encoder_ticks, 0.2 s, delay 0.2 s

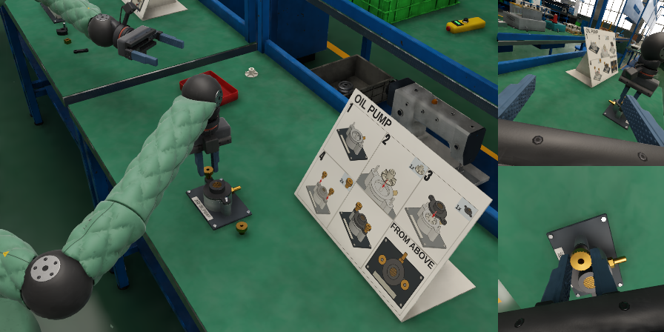R joints 91 51 -78 97 -88 102 -48, 816 -317 80, 0 0 -100, 100 7 0, 25. L joints 107 47 -101 117 11 -18 -86, 814 7 229, 65 -76 -7, -76 -65 5, 110. Torso joints 470. Camera 535 -1366 966, 27 73 -63, 93 -35 -1
3086,2628,1160,3146,1044,3212,1501,25,3268,2584,893,3377,2170,1839,1070,110,470

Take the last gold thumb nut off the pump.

3086,2629,1164,3147,1045,3214,933,0,3271,2584,892,3377,2172,1839,1070,110,468
